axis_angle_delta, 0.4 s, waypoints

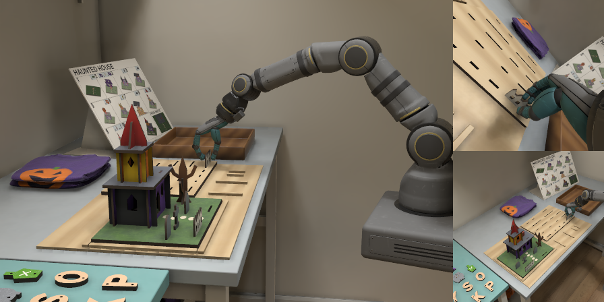R 633 33 40, 0 0 -100, 96 28 0, 17, tips 13 25 105, 17 54 105, 3 53 105. Base. Camera -58 1367 415, 42 -88 -23, -90 -43 -1

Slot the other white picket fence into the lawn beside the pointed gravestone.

position: 0.1 0.1 0.0; gripper: 0.6; thumb: 0.0 0.7 -0.1; index: 0.0 -0.4 0.0; middle: 0.0 -0.4 0.0
base: 0.0 0.0 0.0
